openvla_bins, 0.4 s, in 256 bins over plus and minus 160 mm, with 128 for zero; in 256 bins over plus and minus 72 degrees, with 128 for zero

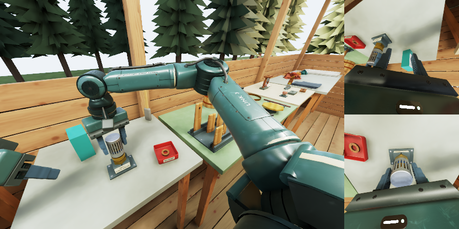R -194 105 401, 0 87 50, -70 36 -62, 53. L -297 132 262, 0 52 85, -100 0 0, 53. Base. Camera 1200, 0 -87 -50

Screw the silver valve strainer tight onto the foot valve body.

128 128 128 128 54 86 123 128 128 128 128 128 128 124 128 128 128
